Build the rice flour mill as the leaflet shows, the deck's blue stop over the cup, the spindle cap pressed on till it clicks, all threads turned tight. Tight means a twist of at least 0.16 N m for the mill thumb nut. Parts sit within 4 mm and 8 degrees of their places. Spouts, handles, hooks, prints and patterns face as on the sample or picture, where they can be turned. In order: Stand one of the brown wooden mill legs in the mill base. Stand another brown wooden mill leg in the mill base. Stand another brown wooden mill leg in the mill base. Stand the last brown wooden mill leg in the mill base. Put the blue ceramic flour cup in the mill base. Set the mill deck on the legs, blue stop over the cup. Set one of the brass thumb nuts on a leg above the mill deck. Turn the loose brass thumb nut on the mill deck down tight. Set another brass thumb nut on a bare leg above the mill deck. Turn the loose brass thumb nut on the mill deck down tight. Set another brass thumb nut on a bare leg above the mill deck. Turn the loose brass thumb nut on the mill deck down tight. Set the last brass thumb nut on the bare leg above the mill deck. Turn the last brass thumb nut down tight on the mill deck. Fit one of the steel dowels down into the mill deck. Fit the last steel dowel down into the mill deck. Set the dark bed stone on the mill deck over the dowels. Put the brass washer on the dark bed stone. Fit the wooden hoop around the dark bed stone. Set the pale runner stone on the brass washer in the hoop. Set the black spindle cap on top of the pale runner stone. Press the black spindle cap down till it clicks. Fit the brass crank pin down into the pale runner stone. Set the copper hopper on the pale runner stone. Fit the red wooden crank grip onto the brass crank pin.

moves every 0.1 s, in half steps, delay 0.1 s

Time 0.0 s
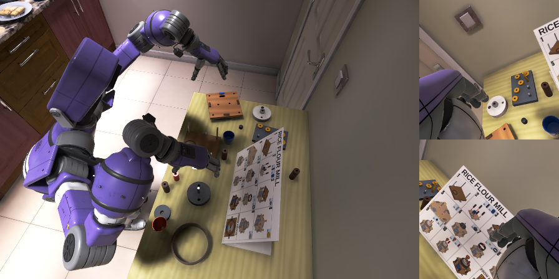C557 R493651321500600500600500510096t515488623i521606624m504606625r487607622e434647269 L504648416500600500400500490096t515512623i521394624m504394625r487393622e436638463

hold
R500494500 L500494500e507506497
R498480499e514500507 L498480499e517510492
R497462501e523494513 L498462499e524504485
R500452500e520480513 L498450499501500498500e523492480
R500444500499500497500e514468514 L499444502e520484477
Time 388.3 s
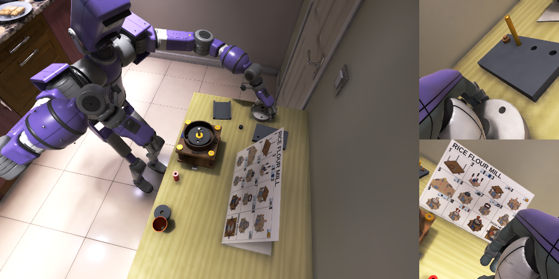C557 R454658344501600500594499465014t515533625i521561625m504561625r487561622e367637321 L573728439497600496421500561096t515511623i521395624m504398625r488400622e496667499

Lt501450501i499529504m500514501
Lr500507501
Lt502451500i499530501m500517500r500508501
L502502501
hold
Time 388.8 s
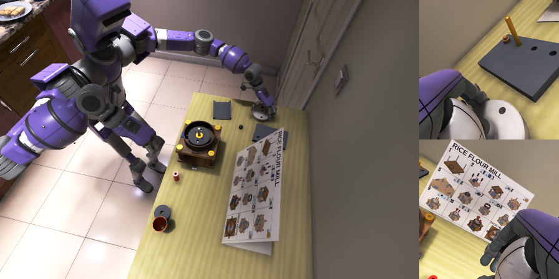C557 R454658344501600500594499465014t515533625i521561625m504561625r487561622e367637321 L573728439497600496421500561092t516508624i521401626m504400626r487404622e496667499

hold
L500494500
L498484499t500450499i499527501
L497464498
L492442494
L481418485
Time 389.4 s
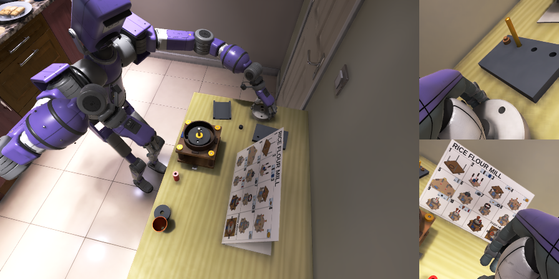C557 R455658344501600500594499465014t515533625i521561625m504561625r487561622e367637321 L573725439497600497421499561092t516507625i521401625m504400625r487404622e496666500

L470406477
L461400472
L458404472e500456514
L457400471t499451499m501517499r501507500e497456512
L456400473e498460506
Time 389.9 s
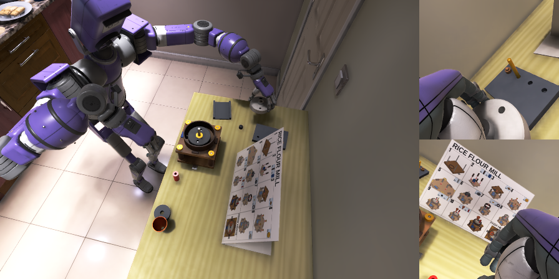C557 R455658344501600500594499465014t515533625i521561625m504561625r487561622e368637321 L565703433497600496421500561092t516507625i521401625m504400625r487404622e496656505

L458400472e501460498
L455408470e501464496
L445424461500502500500e500470493
L430446451e500480493
L418470443t498451499m501517500e503484485
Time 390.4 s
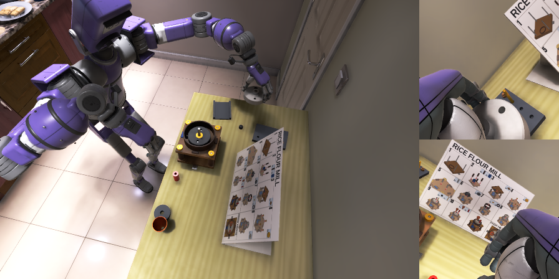C557 R455658344501600500594499465014t515533625i521561625m504561625r487561622e368637321 L551678424498600496421500561092t516507625i521401625m504400625r487404622e496646505

L415490441e504490483
L412492437e504486479
L410502440
L411492438
L414496442
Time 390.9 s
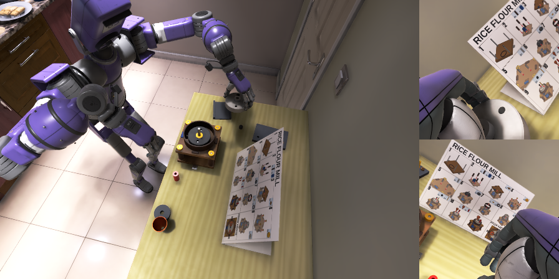C557 R454658344501600500594499465014t515533625i521561625m504561625r487561622e367637321 L528677408498600496421500561092t515507624i521401625m504399625r487403621e498644498

L411496438500502500500
L411496438e506484444
L413496439e503480437
L414496442e501484433
L424500449r502508501e500490440
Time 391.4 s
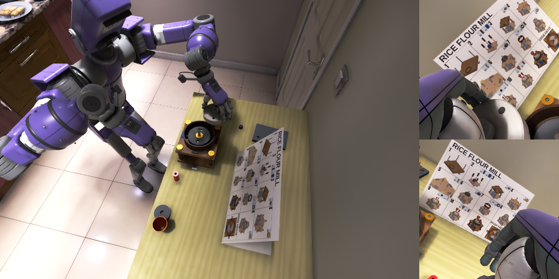C557 R454658344501600500594499465014t515533625i521561625m504561625r487561622e368637321 L504677392497600496421500562092t514507624i521401625m504399625r487403621e499640482

L443506459e499498451
R500500500 L463516476e499506468
L482522488e500506486
L493512496t500452500
hold
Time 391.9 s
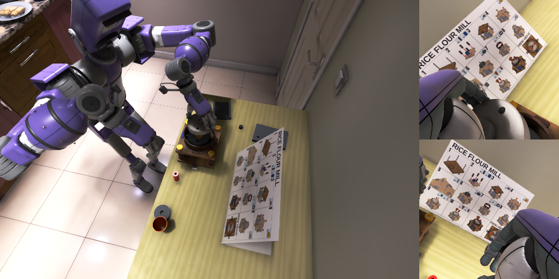C557 R455658344501600500594499465014t515533625i521561625m504561625r487561622e367637321 L493681384497600496422500562092t514507624i522401625m504399625r488403622e499641474

hold
hold
L502496501
L499500502501502498500
L499506502504502498500t501451500i498526502r501507501
L497508501505502496500
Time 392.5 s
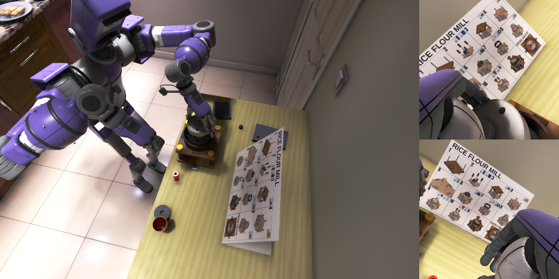C557 R454658344501600500594499465014t515533625i521561625m504561625r487561622e367637321 L493682385498600497422500563092t514508624i521401625m504400625r488403622e499641474

L498506499505502496500
L498506499
L497508501
L497508501
L500506500
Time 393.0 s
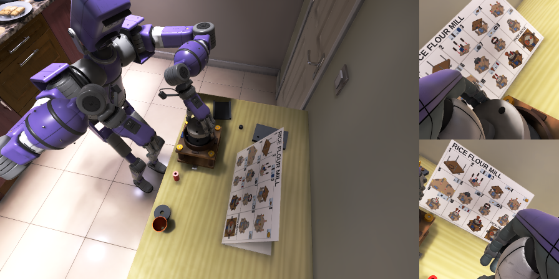C557 R454658344501600500594499465014t515533625i521561625m504561625r487561622e367637321 L493685385499600500423500564092t515507624i521401626m504400625r488403622e499642473

L500506500
hold
Lt502451500i498527501r501506500
L500496500
hold
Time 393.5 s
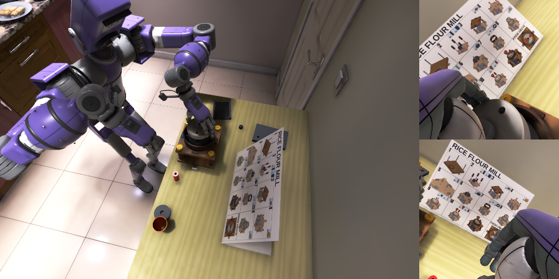C557 R454658344501600500594499465014t515533625i521561625m504561625r487561622e367637321 L493687385499600499423500564092t516508624i521401625m504400625r488404622e499643473

hold
L499502502r501507501
L499510502
L500522500
L500530500
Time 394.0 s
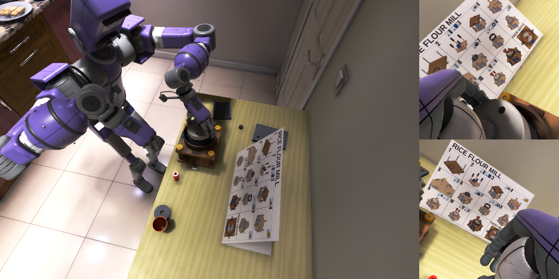C557 R454658344501600500594499465014t515533625i521561625m504561625r487561622e367637321 L493689385499600500423500564092t516508625i521401625m504400625r488404622e499644473

L498532499t499452500r501506500
L497528501
L497518501e502508501
L500508500
L502500501
